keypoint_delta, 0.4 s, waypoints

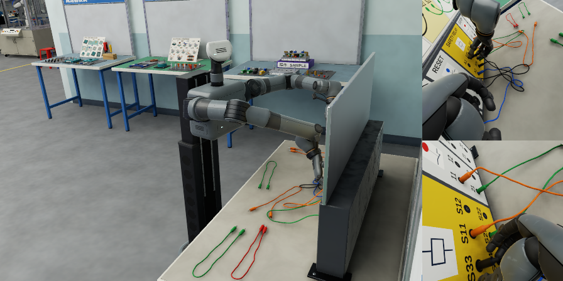R 478 796 1407, 86 35 -37, -51 68 -52, 34, tips 17 21 124, 26 72 124, 6 71 124, -13 40 66. L 535 732 1774, 0 100 1, 18 -1 98, 14, tips 18 -25 108, 26 -67 109, 6 -43 74, -13 -40 67. Base. Camera 921, -2 39 92, 100 6 0

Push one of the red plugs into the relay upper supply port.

R453488524503497503498503498t500499500i500501500m500502500r500501502 L499499501499500495500500504t500500500i500501500m500500500r500500500 B500500500
